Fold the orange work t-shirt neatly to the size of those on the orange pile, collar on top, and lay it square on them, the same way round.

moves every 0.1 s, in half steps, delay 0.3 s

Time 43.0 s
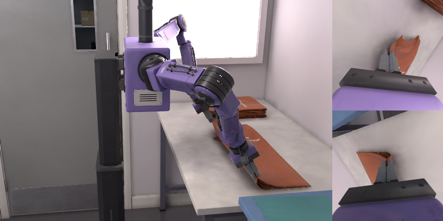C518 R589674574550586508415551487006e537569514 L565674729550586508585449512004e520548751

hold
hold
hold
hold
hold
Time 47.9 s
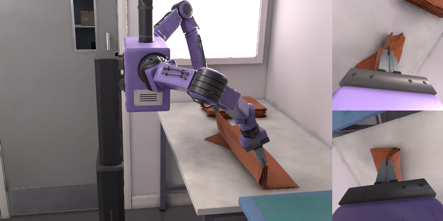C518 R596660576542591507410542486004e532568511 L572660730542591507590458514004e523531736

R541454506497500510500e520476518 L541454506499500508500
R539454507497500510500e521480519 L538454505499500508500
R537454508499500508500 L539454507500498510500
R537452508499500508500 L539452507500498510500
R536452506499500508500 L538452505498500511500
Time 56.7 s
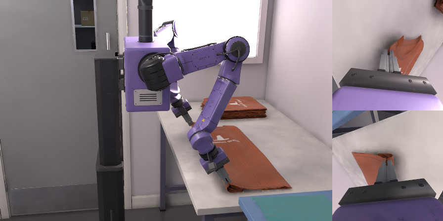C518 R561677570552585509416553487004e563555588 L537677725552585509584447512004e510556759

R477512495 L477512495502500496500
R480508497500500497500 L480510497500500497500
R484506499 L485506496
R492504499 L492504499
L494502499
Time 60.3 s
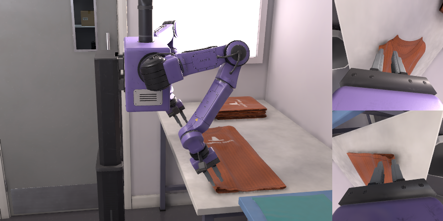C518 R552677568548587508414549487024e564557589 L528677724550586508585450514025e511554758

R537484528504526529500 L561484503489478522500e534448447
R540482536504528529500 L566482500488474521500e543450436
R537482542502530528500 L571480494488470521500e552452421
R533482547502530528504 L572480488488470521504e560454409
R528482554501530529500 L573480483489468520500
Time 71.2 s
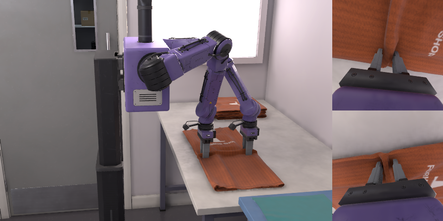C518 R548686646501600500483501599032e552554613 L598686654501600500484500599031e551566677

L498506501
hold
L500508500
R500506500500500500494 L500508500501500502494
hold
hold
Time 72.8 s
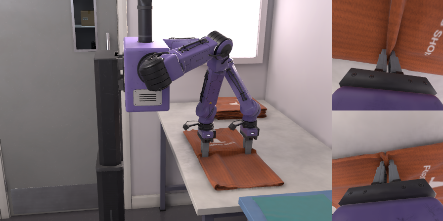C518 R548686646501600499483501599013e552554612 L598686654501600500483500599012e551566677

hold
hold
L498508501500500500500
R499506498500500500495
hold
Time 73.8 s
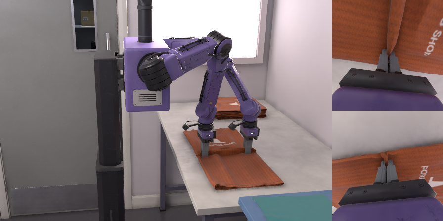C518 R548686646501600500484500599007e552554613 L598686654501600500483500599009e551566677

hold
L500508500
hold
hold
hold
hold
hold
L498506501
hold
L500508500
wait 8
L498506501
hold
L500508500
hold
hold
hold
hold
hold
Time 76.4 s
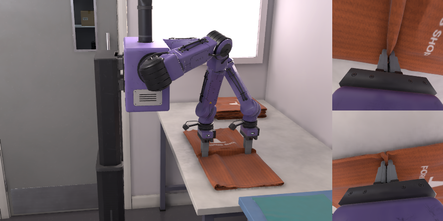C518 R548686646501600500484500599007e552554613 L598686654500600500483500599009e551566677

hold
hold
hold
hold
L498506501
hold
L500508500
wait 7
L498506501
hold
L500508500
hold
hold
hold
hold
hold
hold
R500500500e511508488 L498500501
R500494500e517504476 L498494501
R502482499500500503500e520498466 L500482500e502484516
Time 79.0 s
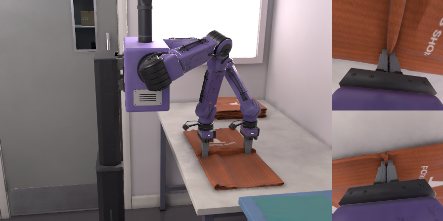C518 R548686646501600500484500599007e552554613 L598686654500600500483500599009e551566677

R502470499e521492461 L500470500e503476525
R499458498e523486452 L500458500e501470529
R497452500e524486447 L500452500500502500500
R500450500e521486446 L500450500
R500450500e513480456 L500450500
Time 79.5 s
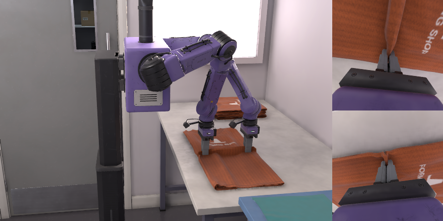C518 R548683646500600500484500599006e555554608 L598682654500600500483500599009e551564679

R500450500e506474464 L500450500
R497450500 L500450500
R498450501 L498450501
R500450500 L500450500
R500448500 L500450500
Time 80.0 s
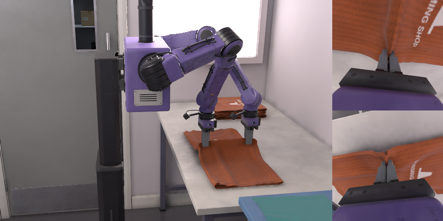C518 R548672646500600500484500599006e558550598 L598672654500600500484500599009e550555682

R499450498 L500450500
R500452500501500502500 L500452500500500503500
R498456501 L500456500
R500464500 L500464500
R500474500 L500474500
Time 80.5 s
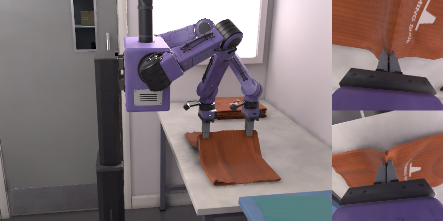C518 R548663646500600500484500599006e557543594 L598663654500600500484500599009e548548683

R500486500
hold
L500498500
R500498500
hold
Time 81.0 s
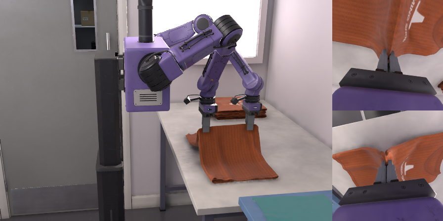C518 R548656646499600500484500599006e556538590 L598656654499600500484500599009e546543685

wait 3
R500496500 L500494500
R500490500499500498500 L500488500500498497500
R500480500 L500480500
R497474500 L499474498
R497466500 L499468498500500500500
R500460500 L499460498
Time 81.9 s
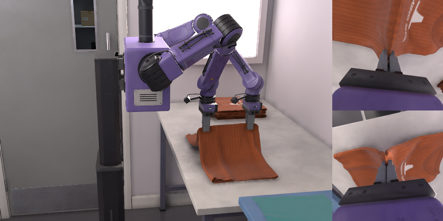C518 R548655646500600500484500599006e556538590 L598655654500600500484500599009e546542685

R500452500 L500452500
R500448500 L500446500
R500442500 L500442500
R500438500e489476466 L500438500e483470517
R500434500e487476465 L500436500
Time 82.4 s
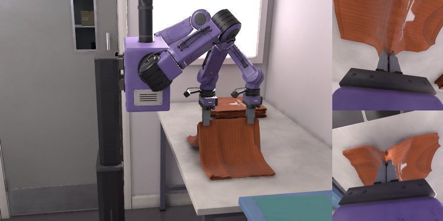C518 R548647646500600500484500599006e554533587 L599647654501600500484500599009e543538685

R500434500e486478466 L500434500
R500434500e483476468 L500434500
R497434500e482476471 L500434500
R497434500e482478471 L500432500
R500434500 L500434500
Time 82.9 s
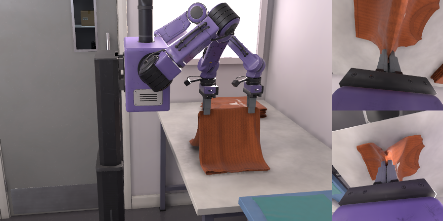C518 R548634646500600500484500599006e551528580 L598634654501600500484500599009e539531688

R500434500 L500434500
R500434500 L500434500
R500434500 L500434500
R500434500e484484477 L498432501
R500434500500498500500 L499434506501496502500
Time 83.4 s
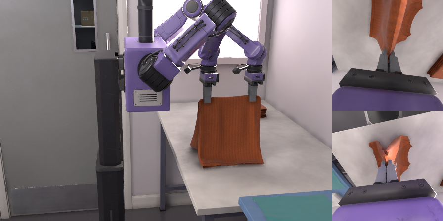C518 R548620646500600500484500599006e547523574 L598620654501600500484500599009e535525690

R499434498501492502500 L498434511501492502500
R500434497501486502500 L497434520503486500500
R502434496501482502500 L495434528503482500500
R504436495503478500500e496502466 L493436535504476502500
R504440492504472502500 L490440541504472502500
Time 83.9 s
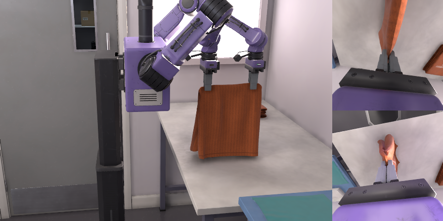C518 R548606646500600500481500598006e543519569 L598606655500600500481500598009e530521691

R507446493506466501500 L486444549504466502500
R510452490505462504500 L485450555507462503500
R511458492505460504500 L480458558507460503500
R514464492505458504500 L478464559508458504500
R515472494505458504500 L475472559506458505500
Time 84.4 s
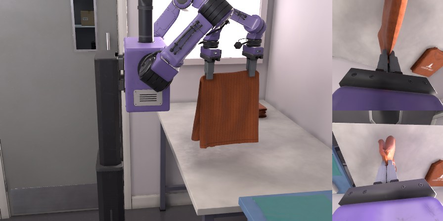C518 R549594644499600503463497593006e542520562 L596594663499600503463497593009e524515693

R518480495505458504500e523528481 L474476557506458505500
R519488496505458504500 L472486554506458505500
R522494497505458504500 L469492554506456505500e475486510
R523498498505458504500 L468496552505456504500
R522500499503458505500 L464498550505456504500
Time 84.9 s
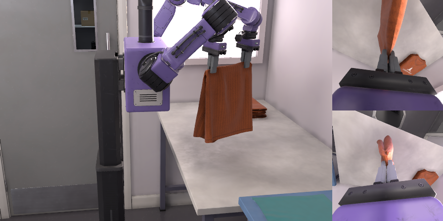C518 R552587643494600506438492578006e545523557 L592587675495600506438492578009e518511695

R524498503503458505500 L463498548505458507500
R525498504503456505500 L462500547505458507500
R528500505505458507500e529534509 L462500544505458507500
R529500506505458507500 L463500541505458507500
R530500508505458507500 L460498538503458508500
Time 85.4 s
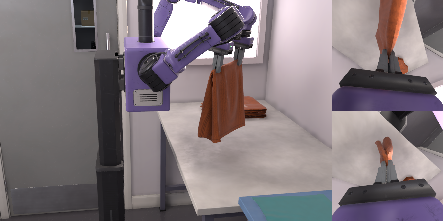C518 R556587643490599507419488558006e550530556 L586587685490599507419488557009e512508696

R529500509502458506500 L459498536503458508500
R527500510501462504500 L461498532502460506500
R525500512501466504500 L464498528502464506500
R522498511501470504500 L469498522501470504500
R519500509501474504500 L474498516501476504500
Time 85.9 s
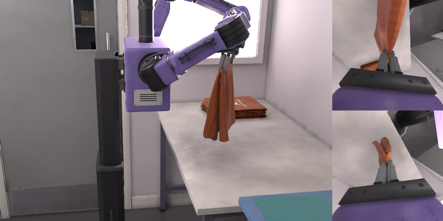C518 R563587644482598505406482528006e555536559 L577587694483598505406482527009e508506696

R515500507501480502500e511516519 L481500511501480504500
R512500506501486502500 L486500508500486503500
L491500504501490502500
R504498502500496500500
hold
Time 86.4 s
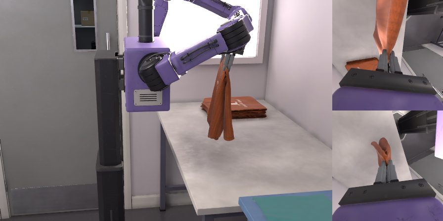C518 R567587646479598501403479509006e558538564 L571587698479598502403479509009e504505696

R499500498500498500500 L498498501500500500500
hold
hold
hold
hold
R500498500
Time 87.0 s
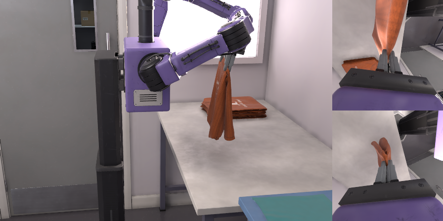C518 R568587647479598501402479506006e558540565 L570587698478598501403478506009e503505696

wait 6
B500500499
B500500495
B500500488
B500500481
B500500474
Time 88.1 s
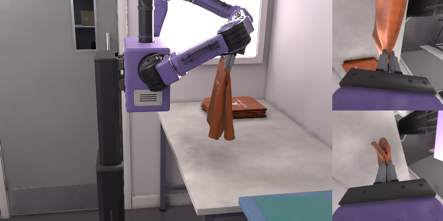C518 R568587647479598501403479506006e558540565 L570587698478598501403478506009e503505696

L499500496 B500500468
B500500461
R499500498 L500500497 B500500456
B500500450
L500498497 B500500444
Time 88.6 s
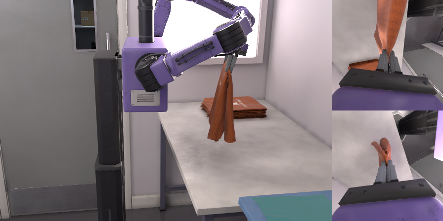C518 R568587639479598503403479513006e553540559 L575587691478598503403478513009e508505693

B500500439
B500500434
R498498497 B500500430
B500500426
L499500498500502500500 B500500423
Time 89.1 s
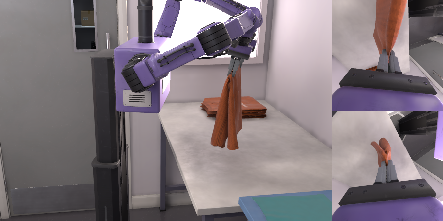C518 R568587620480598507408479532006e537540544 L585587669479598507408478531009e519505684

R499500498 B500500420
R499500498500502500500 B500500418
B500500416
B500500414
B500500413
